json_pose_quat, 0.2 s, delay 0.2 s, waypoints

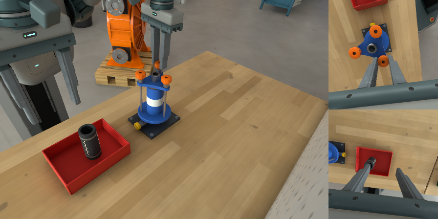R 481 -279 265, 0 0 -100, -33 -94 0, 74. L 546 67 216, 0 0 -100, -91 41 0, 29. Camera 797 -474 541, -28 69 -66, 91 42 5
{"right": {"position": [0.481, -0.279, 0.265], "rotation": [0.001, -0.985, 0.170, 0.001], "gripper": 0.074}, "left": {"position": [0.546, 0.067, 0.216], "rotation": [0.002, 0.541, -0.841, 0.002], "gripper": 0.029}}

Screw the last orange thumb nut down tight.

{"right": {"rotation": [0.000, -0.986, 0.167, -0.001]}, "left": {"position": [0.546, 0.068, 0.217], "rotation": [-0.001, 0.242, -0.970, 0.004], "gripper": 0.000}}
